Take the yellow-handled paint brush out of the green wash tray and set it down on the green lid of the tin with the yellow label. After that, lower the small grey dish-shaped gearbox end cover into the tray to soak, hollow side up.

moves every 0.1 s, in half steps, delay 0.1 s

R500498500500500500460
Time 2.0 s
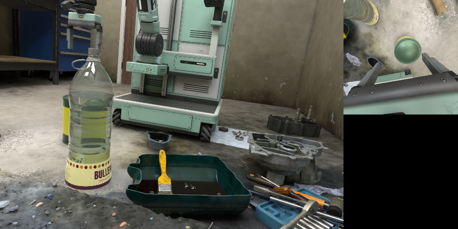C512 R414500493500600500403500525110e455393551

R517508494500498500460
R542522482500496500460
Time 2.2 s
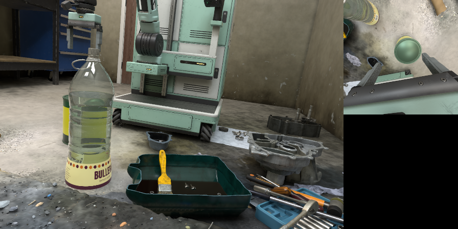C512 R415500493500600500403500525110e455393550

R567536470500494500500
R582544462500492500460
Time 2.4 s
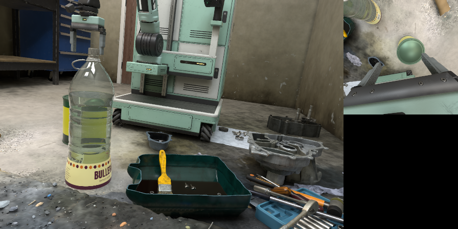C512 R421504490500600500403500523077e456394548

R591550457500490500469
R591552455500490500500
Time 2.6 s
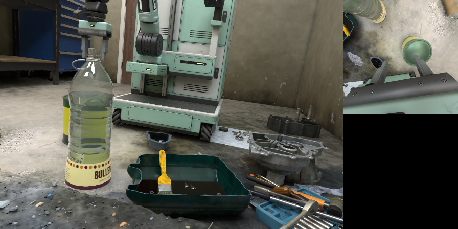C512 R431509485500600501402500520046e458395544

R591552453498490500500
R589552452498490500500
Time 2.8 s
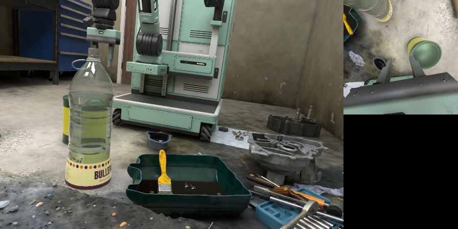C512 R440515480500600500401500516046e460398538

R585550452498490500500
R585552448500490500500
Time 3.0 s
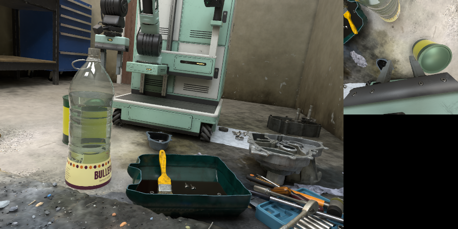C512 R449521475500600500401500512046e463401533

R586552444500490500500
R584552444500492500500
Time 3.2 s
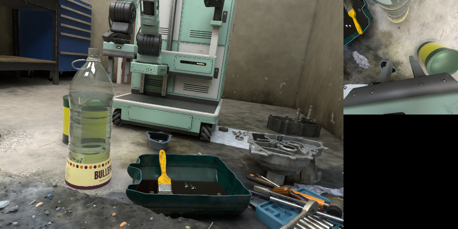C512 R458526469500600501400500509046e466405526

R582552442498492500500
R580552440498490500500
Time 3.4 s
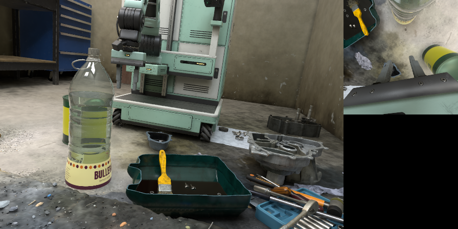C512 R466532463500600500400500506046e470410520

R574552437498490500500
R573552433498490500500
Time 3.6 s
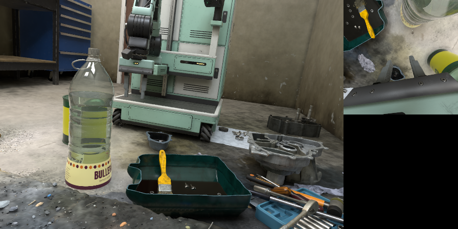C512 R474538456500600500400500502046e474416514

R569552428500490500500
R566552422500490500500
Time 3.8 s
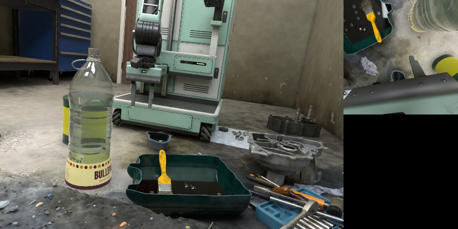C512 R481543449500600500400500499046e478423508

R562552420498490500500
R558550419498492500500
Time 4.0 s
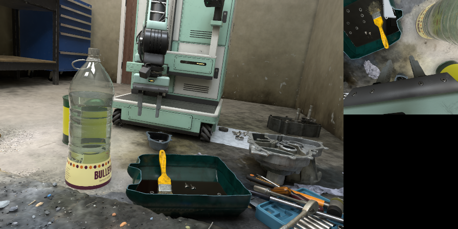C512 R488549440500600500400500495046e481432502

R558550419498492500500
R556550421498490500500
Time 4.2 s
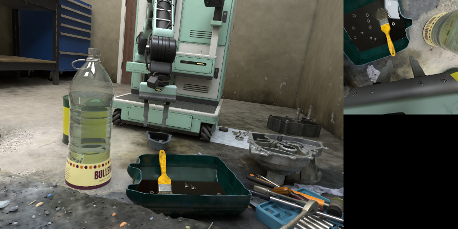C512 R494554432500600500400500493046e485442497

R549556434498490500500
R535562453498492500500
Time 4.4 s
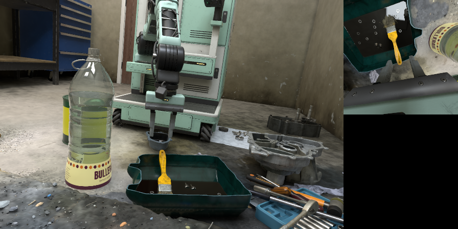C512 R499560425500600500401500489046e487452493

R521560472
R509550489
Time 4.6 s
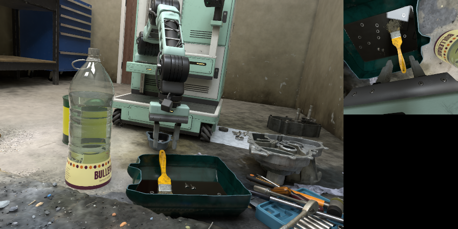C512 R502567421500600500401500487046e488461491

R502532496
hold
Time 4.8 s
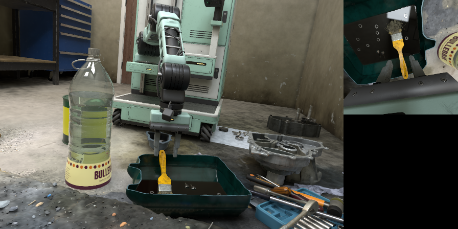C512 R502571421500600500401500487046e489464491

hold
R498498500
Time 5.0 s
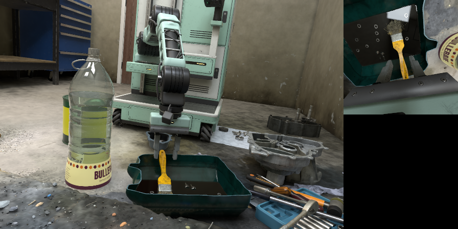C512 R502571421500600500401500487046e489465491

hold
hold
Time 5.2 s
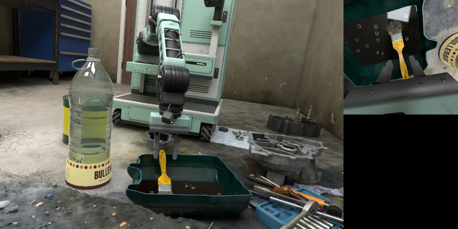C512 R502571421500600500401500487046e488465491

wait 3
R500496500
hold
R500496500
